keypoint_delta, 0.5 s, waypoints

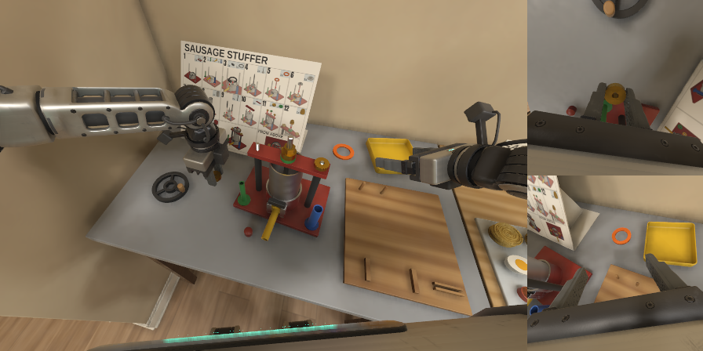R 306 354 311, -23 66 71, 95 0 30, 90. L -125 441 324, 0 100 0, 31 0 95, 29. Base. Head -4 54. Camera 530, 0 81 59, 100 0 0

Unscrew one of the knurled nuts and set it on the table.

R500500500 L490574499492500474508500530 B500500500
